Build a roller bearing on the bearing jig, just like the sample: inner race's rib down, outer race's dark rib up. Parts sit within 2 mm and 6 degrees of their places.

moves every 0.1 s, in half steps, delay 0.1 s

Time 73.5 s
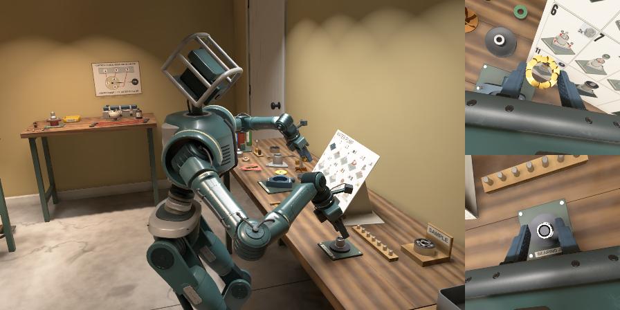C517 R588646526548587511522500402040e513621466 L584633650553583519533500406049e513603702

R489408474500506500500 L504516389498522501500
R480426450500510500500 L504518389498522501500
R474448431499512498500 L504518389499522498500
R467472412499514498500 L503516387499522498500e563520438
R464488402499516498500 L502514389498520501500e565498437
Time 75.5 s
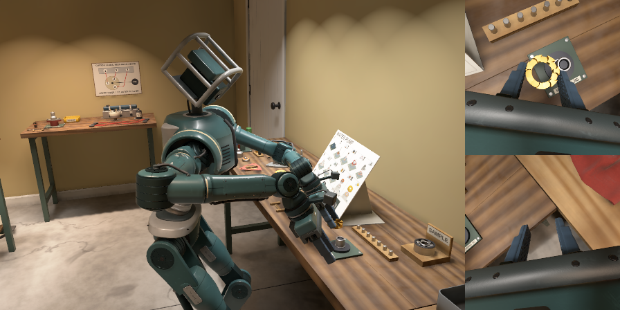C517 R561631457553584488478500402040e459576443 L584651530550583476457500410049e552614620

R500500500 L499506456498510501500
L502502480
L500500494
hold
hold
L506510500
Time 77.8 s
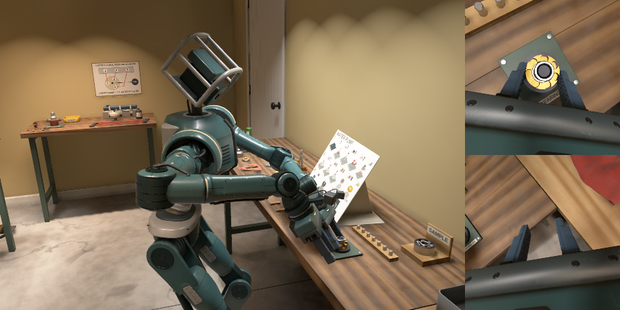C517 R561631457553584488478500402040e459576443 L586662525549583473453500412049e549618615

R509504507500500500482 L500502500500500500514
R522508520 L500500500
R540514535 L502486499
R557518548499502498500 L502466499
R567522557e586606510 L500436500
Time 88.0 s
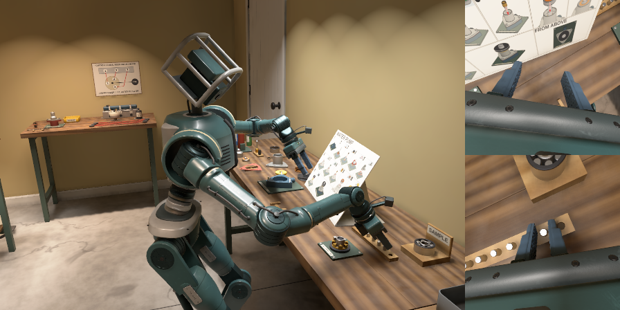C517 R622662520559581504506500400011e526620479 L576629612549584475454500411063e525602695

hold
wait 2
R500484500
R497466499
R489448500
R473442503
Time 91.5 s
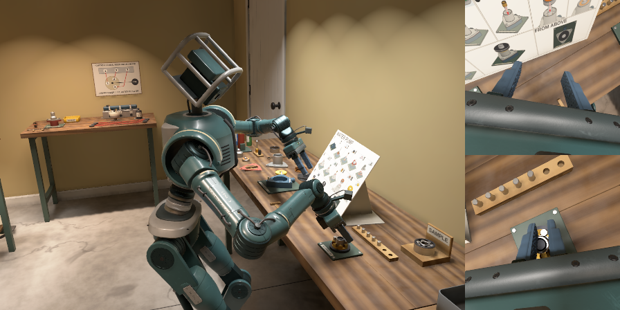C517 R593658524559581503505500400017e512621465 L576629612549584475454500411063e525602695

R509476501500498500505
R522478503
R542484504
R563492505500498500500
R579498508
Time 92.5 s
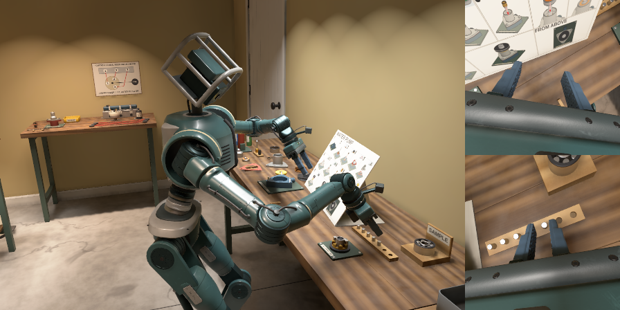C517 R619655527558581505509500400022e527618480 L576629612549584475454500411063e525602695

R508518499
hold
hold
R498500501
hold
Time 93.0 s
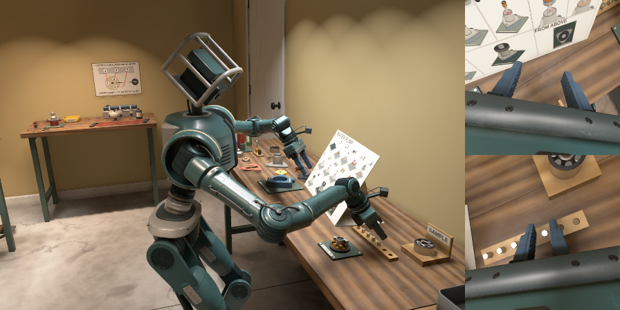C517 R620657527559581505509500400022e527618480 L576629612549584475454500411063e525602695

R500506500500498500497
R500516500500498500497
R500522500
R498522501
R500516500
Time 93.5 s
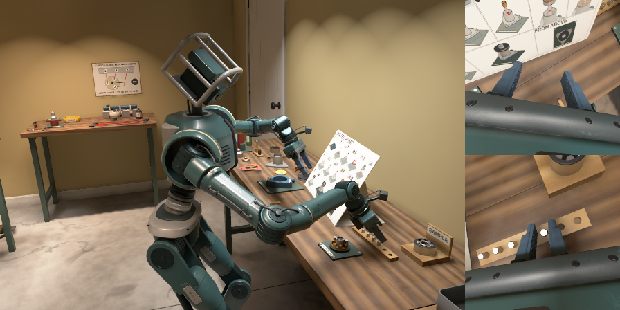C517 R620661527558581506510500400019e527620481 L576629612548584475454500411063e525602695

hold
hold
R500500500500500500489
hold
hold
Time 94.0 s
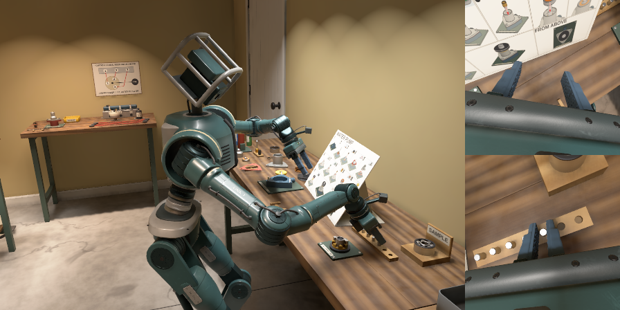C517 R620662527558581505510500400011e527620481 L576629612549584475454500411063e525602695

hold
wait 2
R500484500
R498468501
R489450500
R477444500
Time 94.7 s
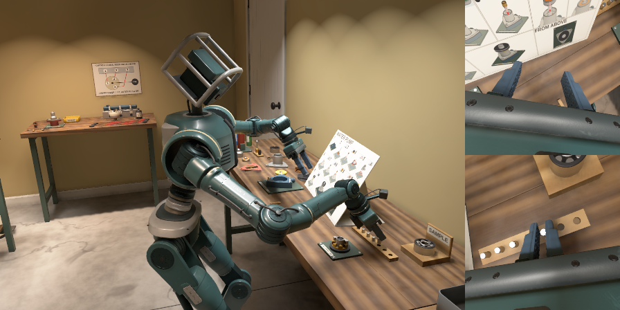C517 R619656527558581505510500400011e527618479 L576629612548584475454500411063e525602695

R455454499
R432474498
R409492496500500500500
R399498495
R395502496
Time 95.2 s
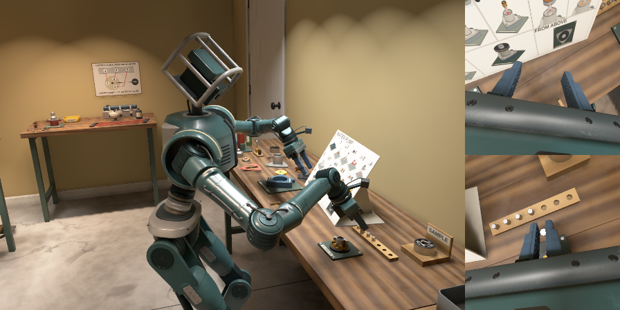C517 R597649527559581506509500400011e518618468 L576629612548584475454500411063e525602695

R402504498e451498458
R425512499e462500469
R451520500e474504481
R478528499
R494528500
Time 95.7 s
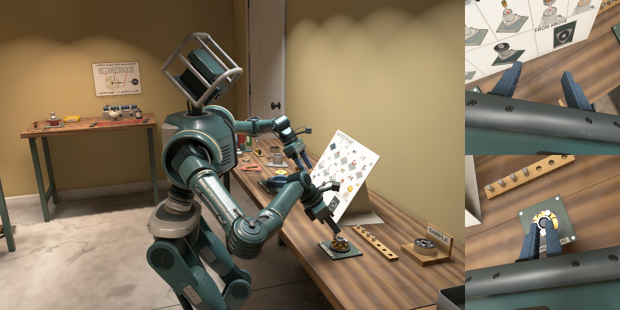C517 R582653526559581506509500400011e508619461 L576630612548584475454500411063e525602695

R500518500
hold
R500502500
hold
hold
R503504501
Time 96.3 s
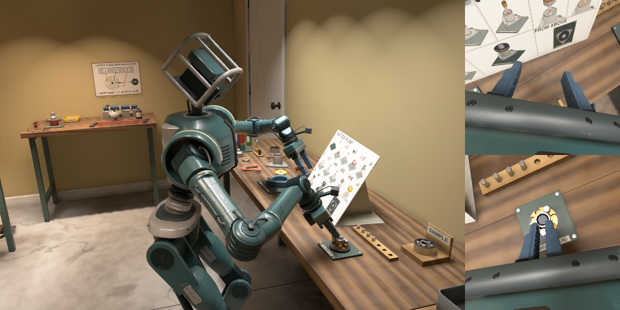C517 R582655526558581506510500400011e508620461 L576629612549584475454500411063e525602695

R503506501
R503510501
R502510499
R500510500
R500508500
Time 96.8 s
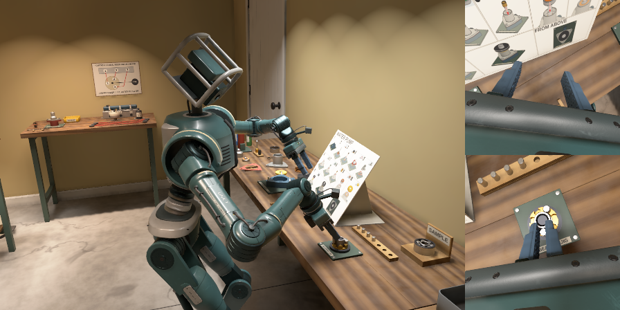C517 R583658526558581506510500400011e508621462 L576629612549584475454500411063e525602695

hold
R500502500
hold
R500500500
R500500500500500500506
hold
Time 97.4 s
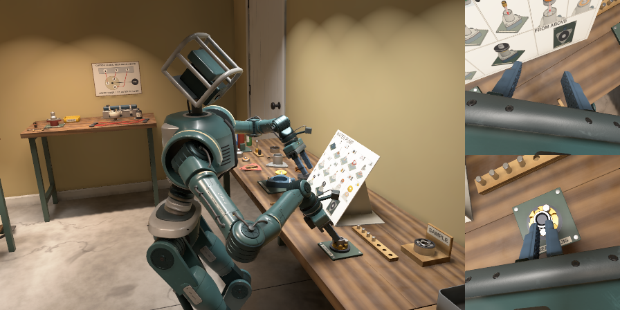C517 R583658526558581506510500400012e507621462 L576629612549584475454500411063e525602695

hold
hold
R500498500
R502486499
R507474502500498500505
R522476507500492500500
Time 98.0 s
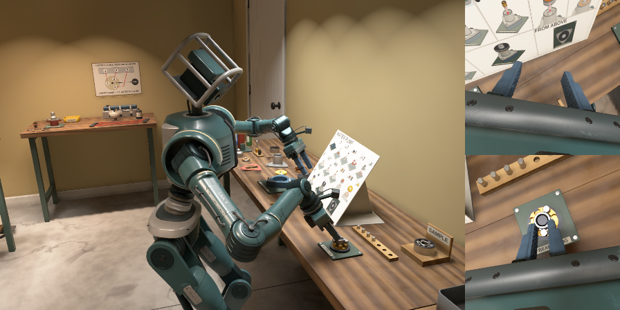C517 R584655526559581506510500401017e508620462 L576629612549584475454500411063e525602695

R540484511500486500500
R567490517500478500500
R591496523500470500500
R602498526500466500500
R600500526499466498500
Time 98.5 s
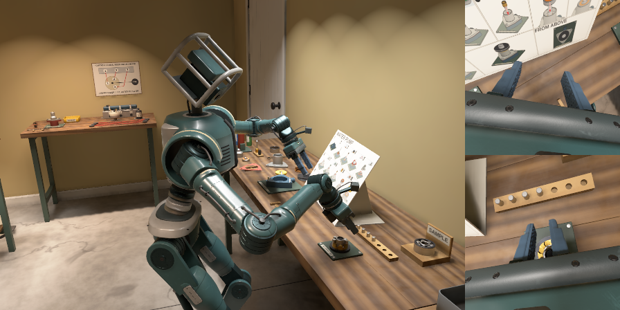C517 R603653531555581519532500405022e519618469 L576629612549584475454500411063e525602695

R584504522499470498500
R565510517502476499500
R539518510502486499500
R517524505499494498500
R504518501
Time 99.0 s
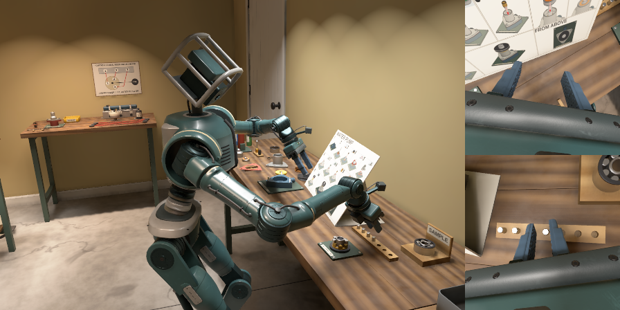C517 R618657535551581529549500413022e527617478 L576629612549584475454500411063e525602695

hold
hold
hold
R500510500500500500497
R500520500501500502497
R498524501
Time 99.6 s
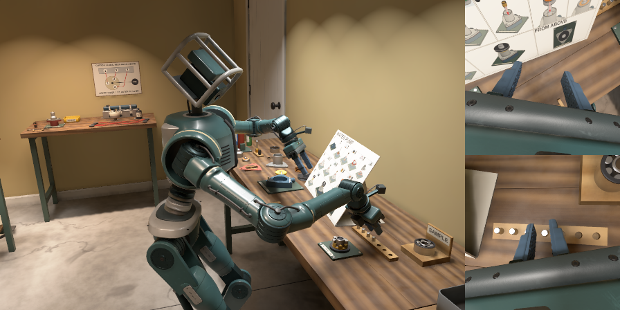C517 R618659535552581529549500413019e527618479 L576629612549584475454500411063e525602695

R500518500
R499510498
R499504498
hold
R500500500500500500489
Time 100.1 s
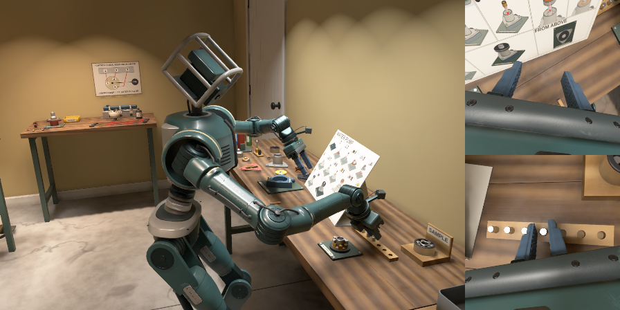C517 R618662535551581529549500413019e526619479 L576629612549584475454500411063e525602695

hold
hold
hold
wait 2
R500486500
R500470500
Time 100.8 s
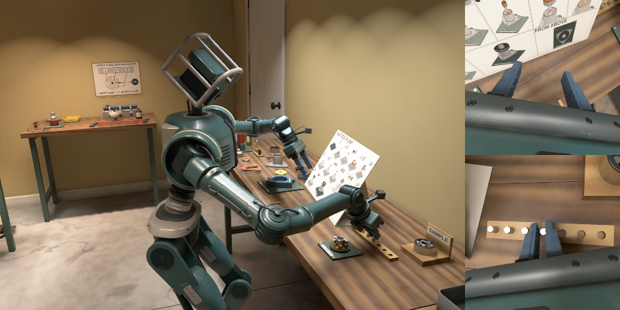C517 R618661535551581529549500413011e526618479 L576629612548584475454500411063e525602695

R493450498
R480442496
R457454492
R436474486
R418490482500500500500
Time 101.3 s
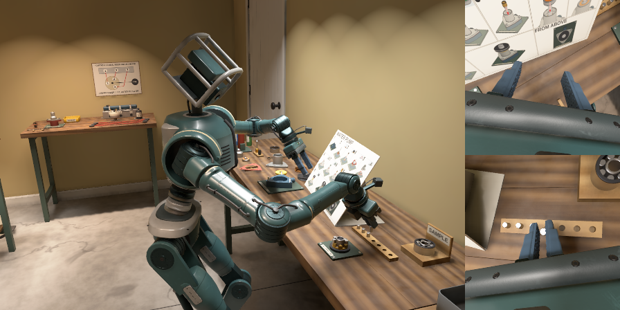C517 R609650533551581529549500413011e522615471 L576629612548584475454500411063e525602695

R411500480
R427510485e451496456
R452520489
R475528494
R490528497
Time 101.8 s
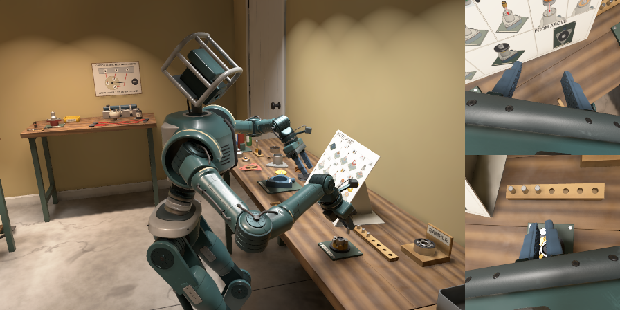C517 R593652530551581529549500413011e511615461 L576629612549584475454500411063e525602695

R498518501
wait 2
R500500500
hold
R499504498
R497508497
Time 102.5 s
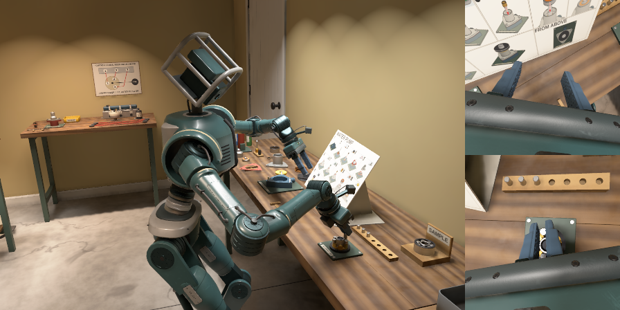C517 R592655530551581529549500413011e510616461 L576629612549584475454500411063e525602695

R497510497
R499510498
R500510500
R500510500
R500506500
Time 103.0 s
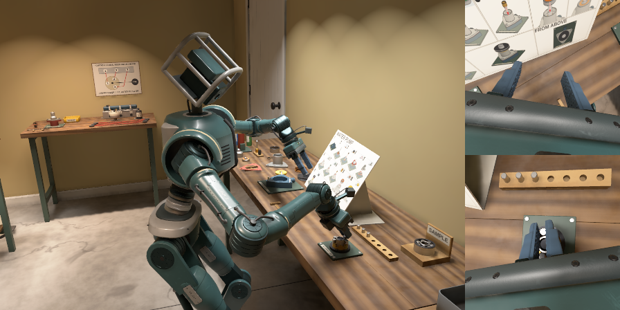C517 R592658529551581529549500413011e510617461 L576629612549584475454500411063e525602695

hold
hold
R501500502499500498510
R500500500499500498506
R500500500
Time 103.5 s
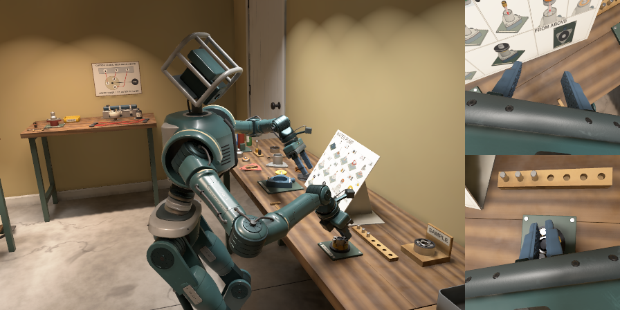C517 R592658530552581529549500413017e509617461 L576629612549584475454500411063e525602695

hold
R501492502
R503478501500498500500
R513474508500496500505
R531480517501490502500
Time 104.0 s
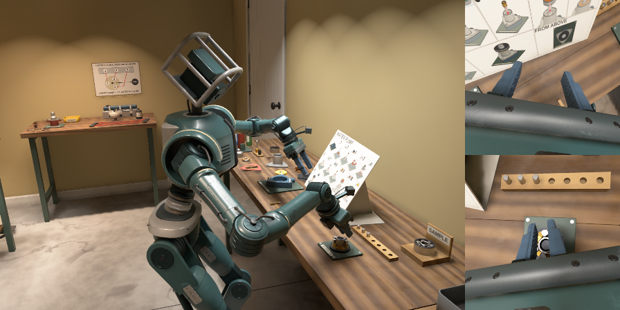C517 R593655530552581529550500413020e511616462 L576629612549584475454500411063e525602695

R554488532501484502500
R579494544500478500500
R583500549499474498500
R575506544499476498500
R553512530500484500500
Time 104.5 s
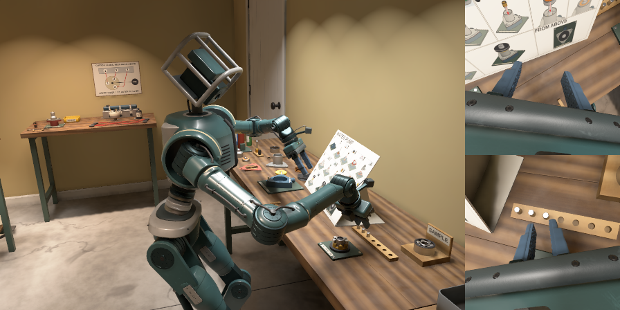C517 R612654541544581539566500425022e526615476 L576629612549584475454500411063e525602695

R529522515500492500500
R510522505
hold
hold
hold
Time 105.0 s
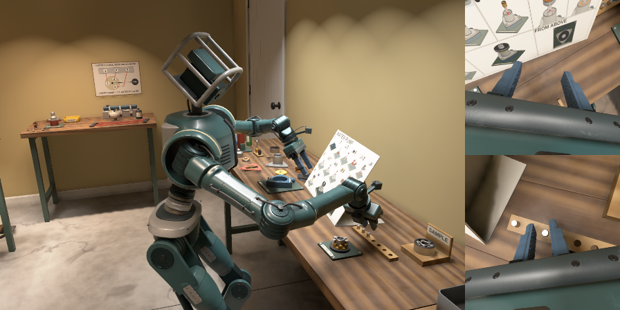C517 R616657543543581540569500427022e529616481 L576629612549584475454500411063e525602695

R499510498500500500497
R499522498500500500497
R500524500
R500520500
hold
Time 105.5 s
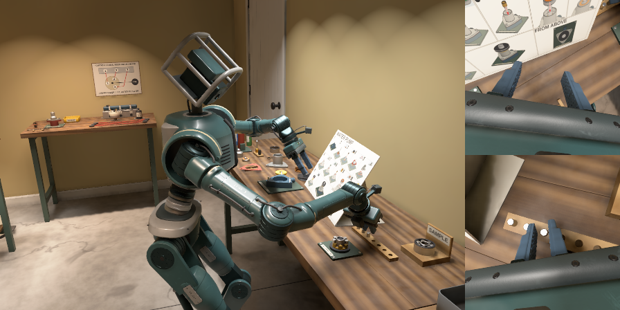C517 R616662543543581540569500427019e528618481 L576629612549584475454500411063e525602695

R500504500
hold
R502500499500500500489
hold
hold
hold
